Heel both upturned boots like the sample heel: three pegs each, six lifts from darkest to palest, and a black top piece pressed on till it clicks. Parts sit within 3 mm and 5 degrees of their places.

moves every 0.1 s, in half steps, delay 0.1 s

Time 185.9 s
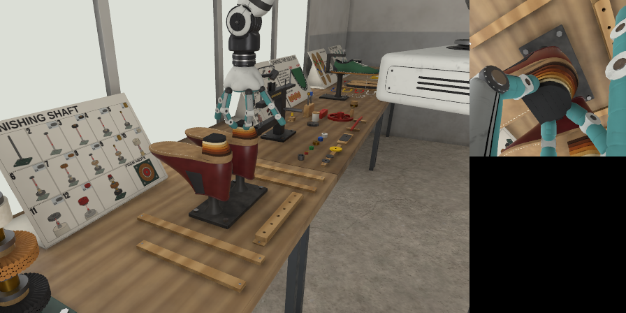C522 R509561465500600501462501408042t500472646i598468641m516524645r484524645l410470644e566420434

R503506500
R503498500
R503492500
R503488500
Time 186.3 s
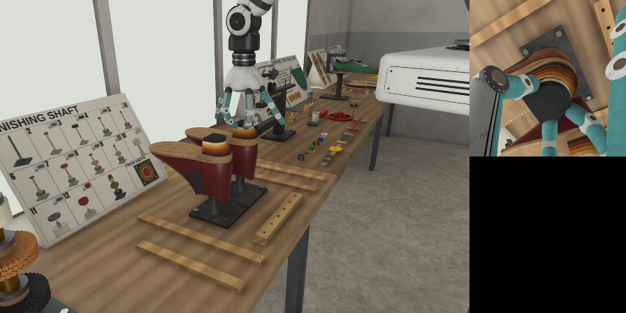C522 R509561465500600501462501408042t500472646i598468641m516524645r485525645l411471645e567420434

R503488500
Rr508482492
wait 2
R500494500t500512495i501500500m495490496r504491496
R500498500t500501500m500499500r500500499
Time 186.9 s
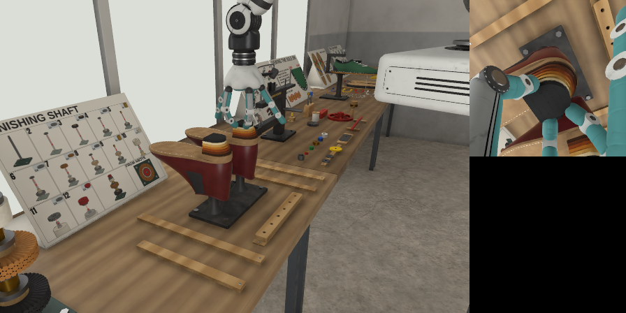C522 R509560465500600501462501408042t500472646i598468641m516525646r485525646l411471645e567419434

Rt500499500m500501500
R503498500r499501499
Rt500500499i499500501m500500499r499501500
R503496500t500500499i500500501m500501499
R504476499t500496499i501500500m503504499r497503500l498499499
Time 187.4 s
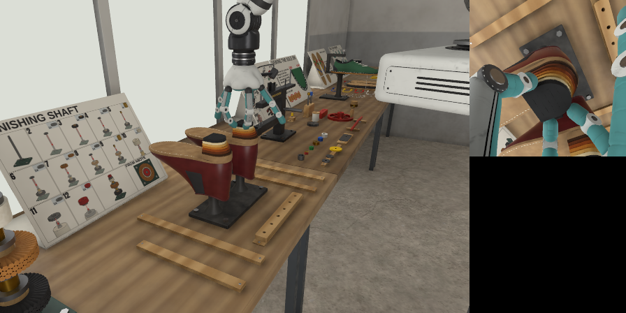C522 R509560465500600501462501408046t500469647i599468641m517526646r485527645l411471645e567419434

R510456502499500501500t500490500i507498495m506507500r493506501l488496493
R535444506i506498495l487496492
R562444512497500500500t500495501i506498495m504503501r495503501l487496492
R583458517t500499500i507497494l489496492
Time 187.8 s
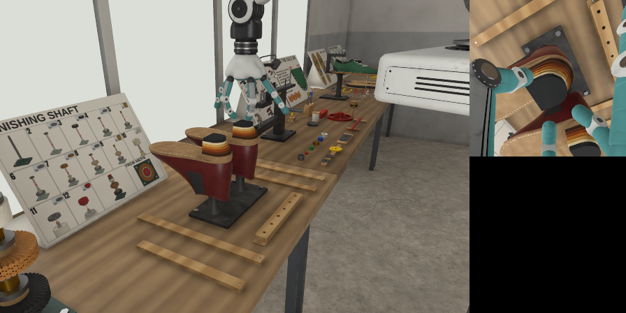C522 R512552466500600501462500407061t500461646i603467638m522532646r479532646l402468640e573414432

R597476521i508497493l491497493
R599486521l492497494
R592486519
R572488514i502499498
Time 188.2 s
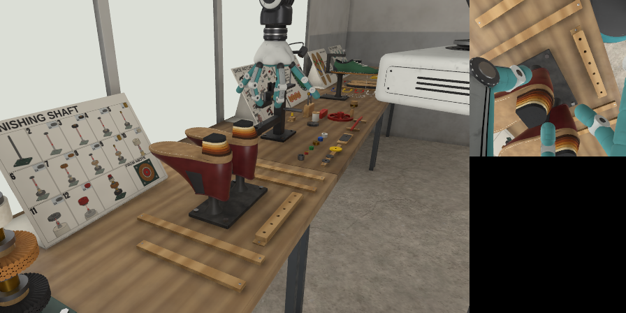C522 R531546469499600499462499408064t500460646i611464631m524533647r477532646l390464631e586407431

R549492510
R525496504l499500499
hold
Rl498499498
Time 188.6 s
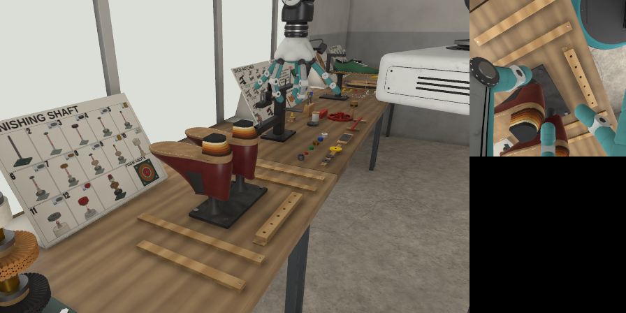C522 R542545472499600499462499408064t500460646i613463629m524533647r477532646l389464631e592404430

hold
hold
Rl499500499
hold
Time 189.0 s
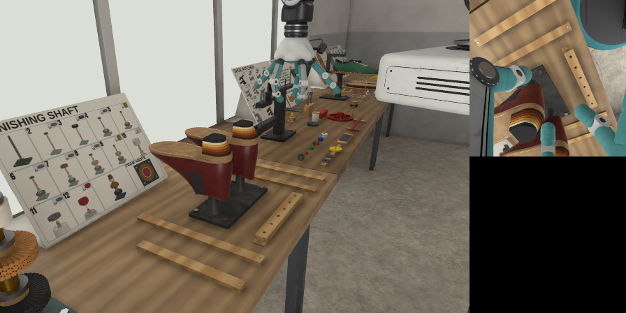C522 R542545472500600500462499408064t500460646i613463629m524533647r477532646l388463630e592404430

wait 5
Rl498499498
hold
hold
hold
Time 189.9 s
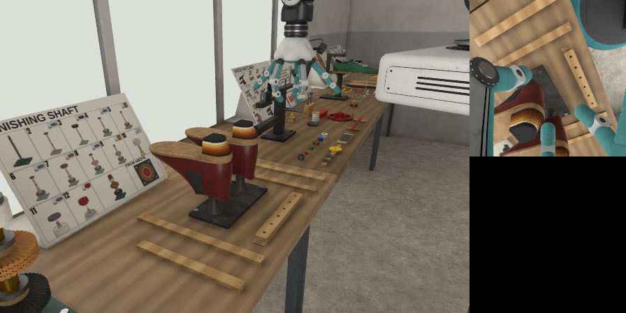C522 R542545472500600500462499408064t500460646i613463629m524533647r477532646l388463629e592404430

done
